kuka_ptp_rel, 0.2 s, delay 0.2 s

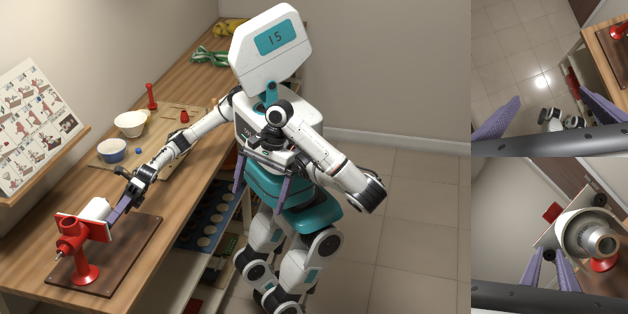R joints 52 23 -55 89 30 -16 -100, 669 50 175, 72 70 -2, 37 -40 -84, 27. L joints 165 75 -108 119 -58 115 -100, 297 344 323, 30 0 -96, 48 -86 15, 128. Torso joints 325. Base. Camera 809 1389 1264, -33 -76 -56, -89 44 -7

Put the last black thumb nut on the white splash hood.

R: PTP_REL {A1 -0.09, A2 -0.06, A3 0.12, A4 0.03, A5 -0.04, A6 -0.10, A7 0.15}
R: GRIP(41.8)
